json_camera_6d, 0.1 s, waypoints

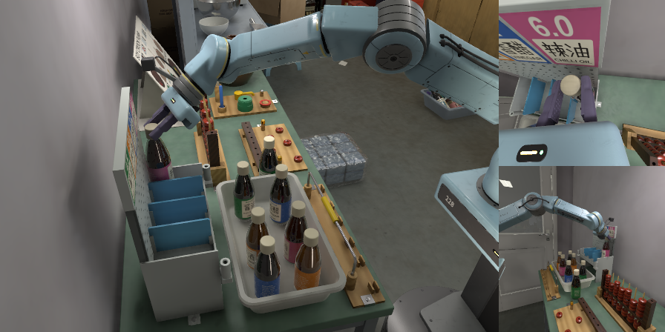R -198 -81 804, -73 69 5, -46 -54 70, 27. Base. Camera 726, -2 -79 -61
{"arm": {"position": [-0.198, -0.081, 0.804], "rotation": [-0.507, -0.490, -0.709, -0.464, -0.538, 0.704], "gripper": 0.027}, "base": [0.000, 0.000, 0.000]}

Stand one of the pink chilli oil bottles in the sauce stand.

{"arm": {"position": [-0.198, -0.070, 0.814], "rotation": [-0.508, -0.492, -0.707, -0.462, -0.537, 0.706], "gripper": 0.019}, "base": [0.000, 0.000, 0.000]}
